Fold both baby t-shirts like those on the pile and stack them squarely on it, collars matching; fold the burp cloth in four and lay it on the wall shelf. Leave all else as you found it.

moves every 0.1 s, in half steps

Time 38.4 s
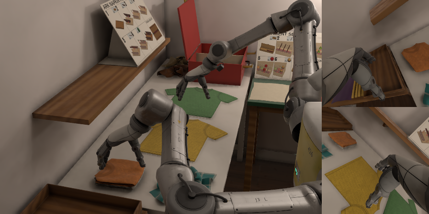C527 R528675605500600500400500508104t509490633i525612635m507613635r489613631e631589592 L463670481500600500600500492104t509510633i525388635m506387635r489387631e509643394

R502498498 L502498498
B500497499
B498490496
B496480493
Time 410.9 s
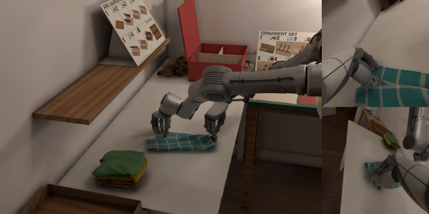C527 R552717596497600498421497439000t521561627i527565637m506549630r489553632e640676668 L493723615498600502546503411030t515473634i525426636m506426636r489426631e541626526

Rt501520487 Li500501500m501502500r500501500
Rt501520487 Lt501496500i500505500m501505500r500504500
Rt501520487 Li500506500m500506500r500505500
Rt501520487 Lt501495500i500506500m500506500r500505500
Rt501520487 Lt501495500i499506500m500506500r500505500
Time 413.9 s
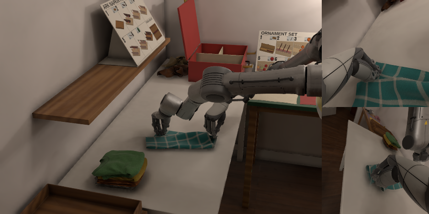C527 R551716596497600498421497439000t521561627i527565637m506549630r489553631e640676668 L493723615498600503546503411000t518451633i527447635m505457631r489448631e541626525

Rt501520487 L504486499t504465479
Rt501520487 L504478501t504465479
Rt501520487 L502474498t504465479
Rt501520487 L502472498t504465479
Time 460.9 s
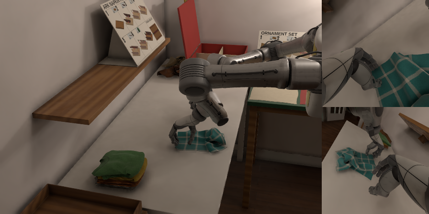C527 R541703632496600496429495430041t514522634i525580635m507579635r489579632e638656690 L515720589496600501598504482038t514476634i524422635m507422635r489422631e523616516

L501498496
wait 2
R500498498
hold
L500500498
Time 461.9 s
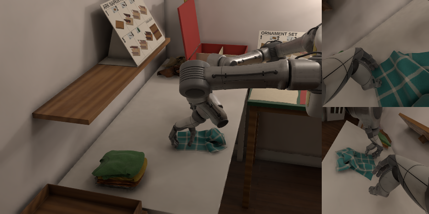C527 R541703631496600496429495430041t514522634i525580635m507579635r489579632e638656690 L515723588497600500598503482038t514476634i524422635m507422635r489422631e523617516

L502512498
L500506498
hold
L500506498t500498500i500501500m500501500r500503500
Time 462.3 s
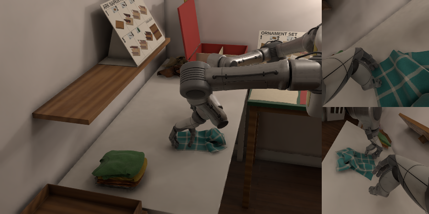C527 R541703631496600496429495430041t514522634i525580635m507579635r489579632e638656690 L515723588497600501598503482038t514476634i524422635m507422635r489422631e523618516

Lt500493499i500504499m500502499r500505500
Lt500491499i500505499
Lt501483496i500509498m500504499r500503500
Lt503471491i499515496m500508498r500502500
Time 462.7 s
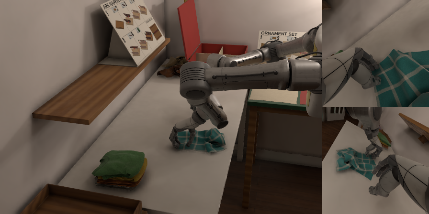C527 R541703631496600496429495430041t514522634i525580635m507579635r489579632e638656690 L515723588497600500598503482021t516465631i524430634m507426634r489427631e523619516

Lt504466486i498519494m499512497r500502500
Lt502475489i498515495m499511497r500504500
Lt501482492i499513496m500508499r500505500
Lt501481491i499515495m500506499r500506500
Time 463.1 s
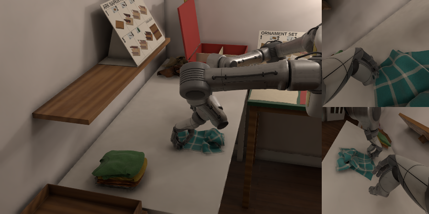C527 R541703631496600496429495430041t514522634i525580635m507579635r489579632e638656690 L515724589496600501598504482000t519450628i524436633m506438631r489432631e523619516

Lt501480490i498517494m500505499r500505500
Lt501479489i498519493m500506499r500505500
Lt502478489i498520493m500506499r500504500
Lt502477488i498520492m500506498r500503500
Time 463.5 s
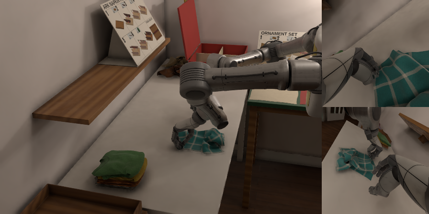C527 R541703631496600496429495430041t514522634i525580635m507579635r489579632e638656690 L515723589496600501598504482000t519450629i525437634m506440632r489438631e523619516

L498498498t502476487i497521492m500507498r500503500
L497492495500502500500t502475486i497522491m500508497r500503500
L493486493500506500500t502475486
L491480493500506500500t503474486i495521491m499508497r500502500
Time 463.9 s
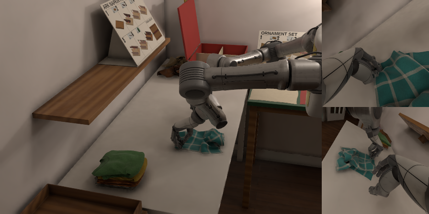C527 R540703631496600496429495430041t514522634i525580635m507579635r489579632e638656690 L514722588496600501598504479000t520446628i530444633m507443633r489441631e523618515

L491476493500506500500t502474486i491516493m499509497r500503500
L493476493500506500500t501482490i492512495r500503500e497478490
L495482495500506500500t501483490i492517493m500504499r500503500e499482496
L496488497t497515507i498501501m501494505e500488500
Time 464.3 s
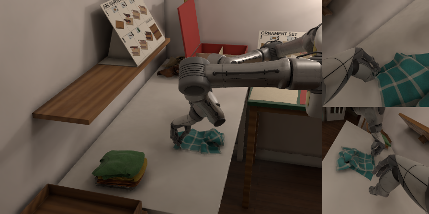C527 R541703631496600496429495430041t514522634i525580635m507579635r489579632e638656690 L512718587496600501597504476000t521441627i527439635m506450631r489445631e522613512

Lt497512507i497505500m501496505r500504500
L501498496t498508504i494504498m500496502r500499500
Lt500489495i495516493m500503498r500499500
Lt502479489i495521491m499506497
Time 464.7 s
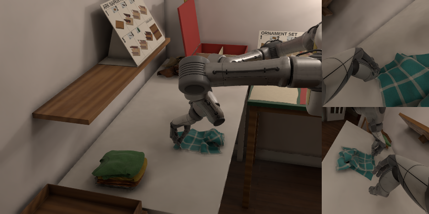C527 R541703631496600496429495430041t514522634i525580635m507579635r489579632e638655690 L512718587496600501597504475000t519446631i525439636m506448633r489445631e522613512

Lt502489494i497516494m500503499
Lt501493496i500514495m500500499r500498500
L502498498t499506500i503506498m501491502r500492501
L504496501t496522503i501490500m500485503r500485500
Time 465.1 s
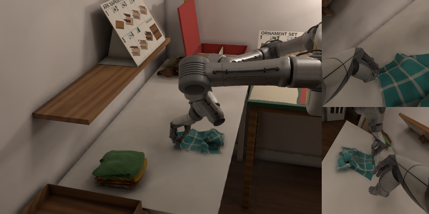C527 R541703631496600496429495430041t514522634i525580635m507579635r489579632e638655690 L512717587496600501597504475000t519448630i525439636m506446633r489440632e522613512

L504494501500502500500t495528503i501485501m500482503
L506494503i501486500m500484501r500490499
L506494503500502500500t498510501r500494500
Li499499499
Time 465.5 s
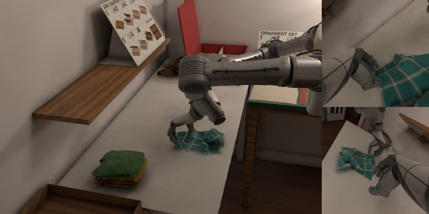C527 R541703631496600496429495430041t514522634i525580635m507579635r489579632e638655690 L513717588496600501597504474032t515474634i526425636m506427635r489427631e522612513

L504496501500502500500
Lt500499500r500499500
hold
hold
L502502498t500499500i500501499
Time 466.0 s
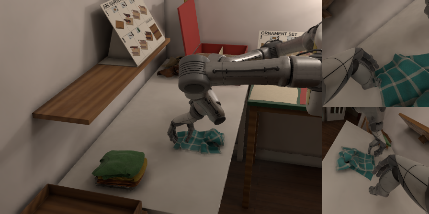C527 R541703631496600496429495430041t514522634i525580635m507579635r489579632e638655690 L513716588497600501596503473032t515473634i525425636m506426635r489426631e522612513

L502508498
L502514500i500501500
L502518500
L502520498
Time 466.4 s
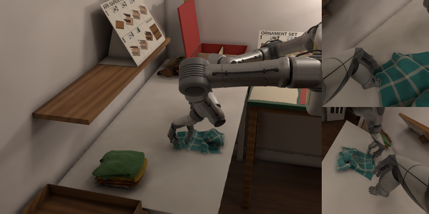C527 R541703631496600496429495430041t514522634i525580635m507579635r489579632e638655690 L513720588497600501596503473030t515473634i525426635m506426635r489426631e522614513

L502520498
L502516498
L502512500e501508504
L502506498e501504506
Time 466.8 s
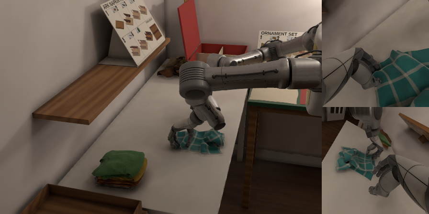C527 R541703631496600496429495430041t514522634i525580635m507579635r489579632e638655690 L513723588497600501596503473030t515473634i525427636m506426635r489426631e523618514

Le501502506
Lt500500501
hold
Li500502500m500501500r500502500
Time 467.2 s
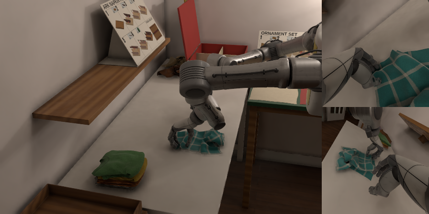C527 R541703631496600496429495430041t514522634i525580635m507579635r489579632e638655690 L514723588497600501596503473030t515472634i525427636m506426635r489426631e523617514

Lt501497500i500505500m500505500r500505500
Lt501495500i500505500
Li500506500m500505500r500505500
Lt501495500i500506500m500505500r500505500
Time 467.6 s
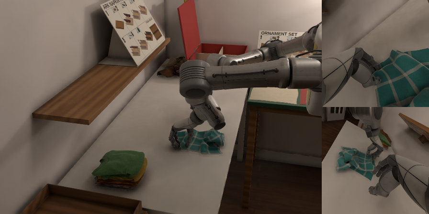C527 R541703631496600496429495430041t514522634i525580635m507579635r489579632e638655690 L514723588497600500596503473021t515469635i525433636m506432635r489432631e523617514

Lt501495500i500506500m500505500r500505500
Lt501494500i500506500m500505500r500505500
Lt501494500i500506500m500505500r500505500
Lt501493500i500506500m500505500r500505500
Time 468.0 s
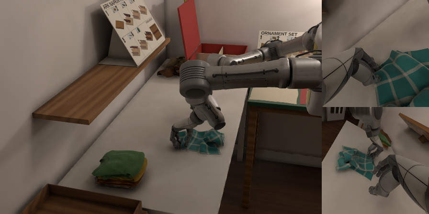C527 R541703631496600496429495430041t514522634i525580635m507579635r489579632e638655690 L514723588497600501596503473011t516465635i525440636m506438635r489437631e523617514

Lt501493500i499507500m500505500r500505500
Lt501492499i499507499m500505500r500505500
L500504498t502491499i500506499m500506500r500505500
Lt501492499i500504499m500506500r500505500
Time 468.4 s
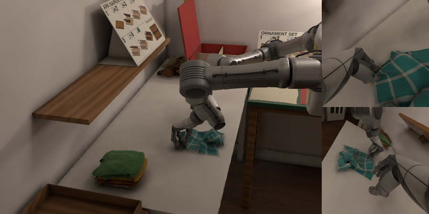C527 R541703631496600496429495430041t514522634i525580635m507579635r489579632e638655690 L514723588497600501596503473000t517461636i526446636m506444636r489444632e523617514

Lt501496499i500502500m500503500r500505500
Lt502480493i497510496m500506497
Lt505464484i494519491m499510494
Lt507454475i492525487m499513492
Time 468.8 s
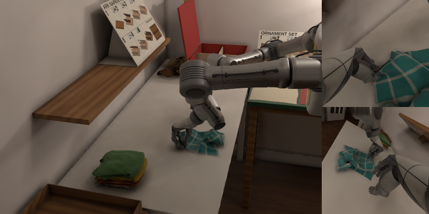C527 R541703631496600496429495430041t514522634i525580635m507579635r489579632e638655690 L514723588497600501596503473000t517459635i526447636m506446635r489449631e523617514

Lt507454475
Lt506456476
Lt506456476
Lt506457476
L500502498t506457476
L499496494500502500500t506457476
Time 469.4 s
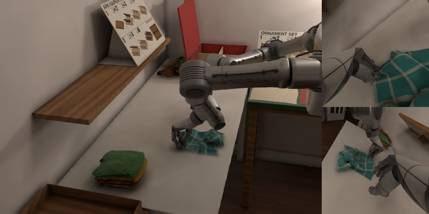C527 R541703631496600496429495430041t514522634i525580635m507579635r489579632e638655690 L514723588497600501596503473000t517457635i526446636m503448634r489450631e523617514

L494488489502506500500t506457476
L488478484502510500500t506457476
L483470479500512500500t506458476
L479468479500514500500t506458476
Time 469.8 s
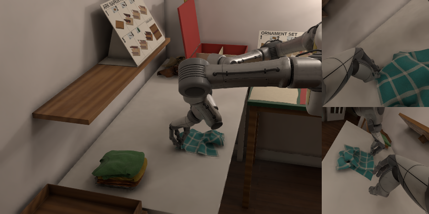C527 R540703631496600496429495430041t514522634i525580635m507579635r489579632e638655690 L511718585497600501594504466000t517456635i526446636m503449634r489450631e522613509

L475474476500518500500t506458476
L469484475500520500500t506458476e495478463
L465490475500522500500t506458476e499480465
L463494476500524500500t506458476
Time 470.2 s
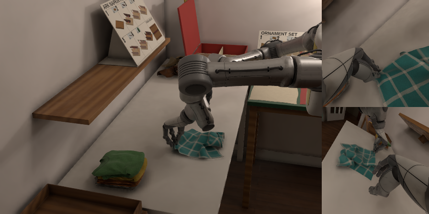C527 R541703631496600496429495430041t514522634i525580635m507579635r489579632e638655690 L504715581497600501588504453000t517456635i526446636m503449634r489450631e521608502

L463494478502524500500t506458476
R502498498 L463496478502524500500t506458476
L462496480500522500500t506458476
L462498482500522498500t506458476
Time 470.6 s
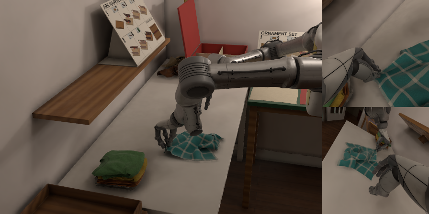C527 R541703631496600496429495430041t514522634i525580635m507579635r489579632e638655690 L496715577497600502579503439000t517456635i526446636m503449634r489450631e521607494

L464496485502522498500t506458476
L469498488502520500500t506458476
L477498491502514500500t506458476
L489498494500508500500t506459477
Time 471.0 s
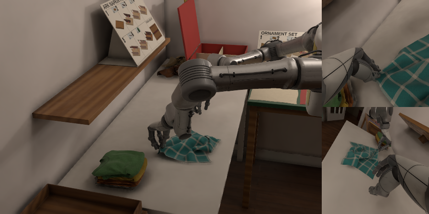C527 R541703631496600496429495430041t514522634i525580635m507579635r489579632e638655690 L490715575498600503570503429000t517456635i526446636m503449634r489450631e522607490

Lt506459477
Lt506459477
Lt506459477
Lt506459477
Lt506459477
Lt506459477
Lt506459477
Lt506459477
Lt506459477
Lt506459477
Lt506459477
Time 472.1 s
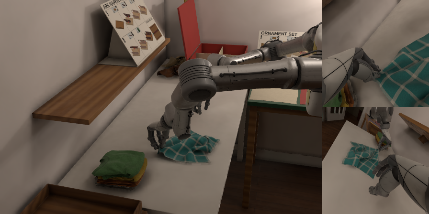C527 R541703631496600496429495430041t514522634i525580635m507579635r489579632e638655690 L490715575498600502570503429000t517456635i526446636m503449634r489450631e522607490

R497500493t500501500r500499500 Lt506459477
R490502486500502500500t500505499i500498500m500499500 Lt506459477
R479506475500504498500t500501500i500499500 Lt506459477
R469510465502506498500t500502500 Lt506459477
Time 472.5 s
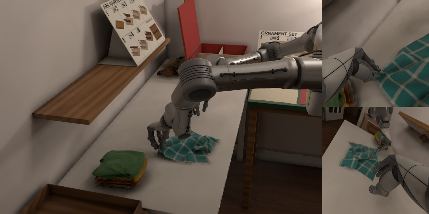C527 R537704628497600496428495431038t514525634i525578635m507579635r489578631e635656688 L490715575498600502570503429000t517456635i526446636m503449634r489450631e522607490

R463516460502508498500t500498500 Lt506459477
R464520458502508500500 Lt506459477
R463524460502506500500 Lt506459477
R465526461502504502500 L504498501t506459477
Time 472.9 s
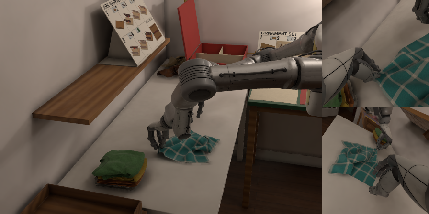C527 R529709620498600498425497434039t514523634i525578635m507578635r489578631e627662681 L490715575498600502570503429000t517456635i526446636m503449634r489450631e522607490

R467530463500504502500 Lt506459477
R471534465 Lt506459477
R474534472500502500500 Lt506459477
R481528479 Lt506459477
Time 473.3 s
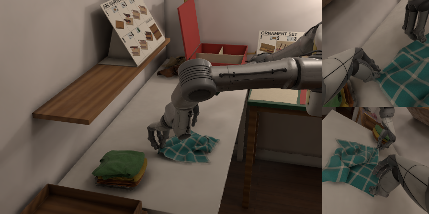C527 R523716614498600498423497436039t514523634i525578635m507578635r489578631e620666674 L490715575498600502570503429000t517456635i526446636m503449634r489450631e522607490

R490516488 Lt506459477
Lt506459477
R502500498 Lt506459477
Lt506459477
Lt506459477
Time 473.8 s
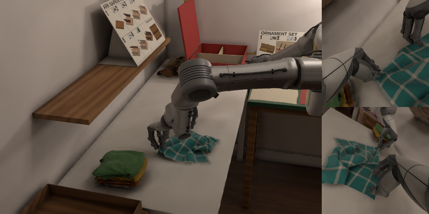C527 R522718612498600498423497436039t514523634i525578635m507578635r489578631e619668672 L490715575498600502570503429000t517456635i526446636m503449634r489450631e522607490

R502500498 Lt506459477
R502506500 Lt506459477
R502512500 Lt506459477
R502520500 Lt506459477
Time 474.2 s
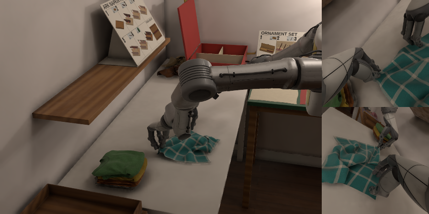C527 R522720612498600498423497436039t514523634i525578635m507578635r489578631e619668671 L490715575498600502570503429000t517456635i526446636m503449634r489450631e522607490

R502522498 Lt506459477
R502518500 Lt506459477
R502508500 Lt506459477
R502502500 Lt506459477
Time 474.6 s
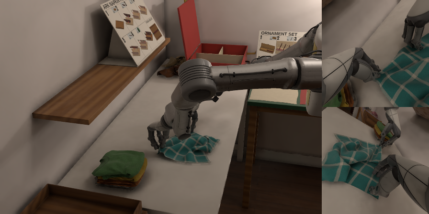C527 R522723612498600498423497436039t514523634i525578635m507578635r489578631e619670670 L490715575498600502570503429000t517456635i526446636m503449634r489450631e522607490

Lt506459477
Rt500500501 Lt506459477
R502502500500502502500 Lt506459477
Lt506459477
Lt506459477
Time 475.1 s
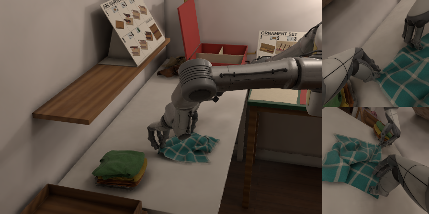C527 R522723612497600498423497437039t514524634i525578635m507578635r489578631e620670670 L490715575498600502570503429000t517456635i526446636m503449634r489450631e522607490

Lt506459477
Rt501504500i500497500m500497500r500496500 Lt506459477
Rt501505500i500496500m500495500r500495500 Lt506459477
Rt501505500i500496500r500495500 Lt506459477
Rt501505500i500496500m500495500r500495500 Lt506459477
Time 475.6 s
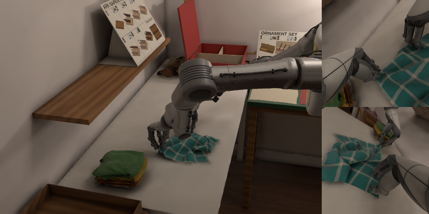C527 R522723612497600498423497437031t515526634i525574635m507574635r489573631e620670670 L490715575498600502570503429000t517456635i526446636m503449634r489450631e522607490

Rt501505500i500496500m500495500r500495500 Lt506459477
Rt501505500i500496500m500495500r500495500 Lt506459477
Rt501505500i500496500m500495500r500495500 Lt506459477
Rt501505500i500496500m500495500r500495500 Lt506459477
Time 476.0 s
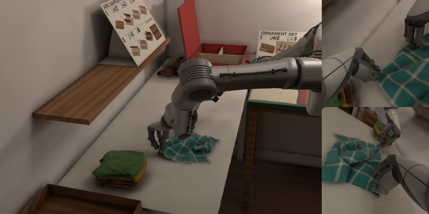C527 R522723612497600498423497436021t515531635i525569635m507567635r489567632e620670670 L490715575498600502570503429000t517456635i526446636m503449634r489450631e522607490

Rt501506500i500496500m500495500r500494500 Lt506459477
Rt501506500i500496500m500495500r500494500 Lt506459477
Rt501506500i500496500m500495500r500494500 Lt506459477
Rt501506500i500496500m500495500r500494500 Lt506459477
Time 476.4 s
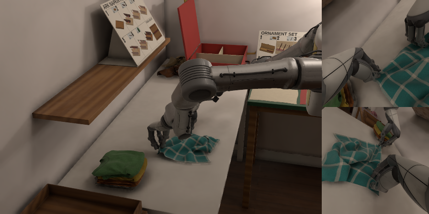C527 R522723612497600498423497436011t516536635i525564635m507561635r489559632e620670670 L490715575498600502570503429000t517456635i526446636m503449634r489450631e522607490

Rt501507499i500496500m500495500r500494500 Lt506459477
Rt501507499i500496500m500495500r500494500 Lt506459477
Rt501506500i500495500m500495500r500495500 Lt506459477
Rt501505500i500495500m500495500 Lt506459477
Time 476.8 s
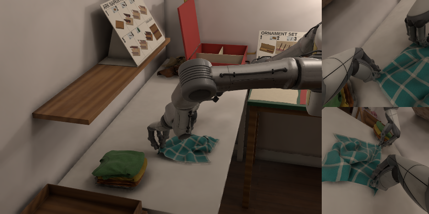C527 R522723612497600498423496436001t517541635i525560636m507556636r489552632e620670670 L490715575498600502570503429000t517456635i526446636m503449634r489450631e522607490

Rt500501500i500494500m500495500 Lt506459477
Ri499493499m500497499 Lt506459477
Rt500501499i499492498m500499499 Lt506459477
Rt503521493i498490496m499495497 Lt506459477
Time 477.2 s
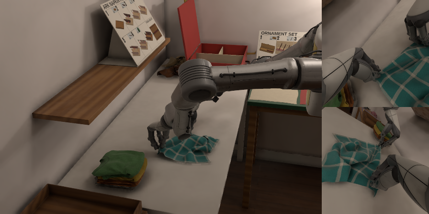C527 R521723612497600498423496436001t516538635i525556636m507555636r489551632e620670670 L490715575498600502570503429000t517456635i526446636m503449634r489450631e522607490

Rt505536485i496483492m499490495 Lt506459477
Rt507547475i494477487m499486492 Lt506459477
Rt506545475i493478488m499485492 Lt506459477
Rt506544476i492479489 Lt506459477
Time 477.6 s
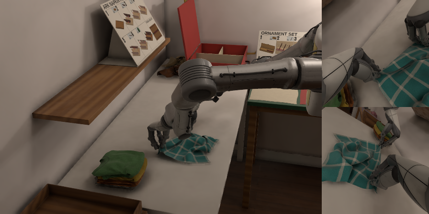C527 R522723612497600498423496436000t517544635i526556636m504552635r489551632e620670670 L490715575498600502570503429000t517456635i526446636m503449634r489450631e522607490

Rt506542476i493477488 Lt506459477
Rt506542477 Lt506459477
Rt506542476 Lt506459477
Rt506541476 Lt506459477
Rt506541476 Lt506459477
R504498501t506541476 L500496498t506459477
R506486501t506541476 L500490500t506459477
R508470499500502500500t506541477 L502480502502502502500t506459477
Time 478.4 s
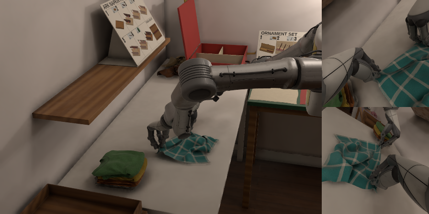C527 R522721612497600498423496437000t517544634i527557636m504552635r489551632e620670670 L490714575498600502570503429000t517456635i526446636m503449634r489450631e522607490

R512448500500502502500t506541477 L503470507502506502500t506459477e500476502
R514436498498504502500t506541477 L503462508502508502500t506459477
R516434498498504502500t506541477 L504456513502510500500t506459477
R520438499500504500500t506541477 L504458517502512500500t506459477
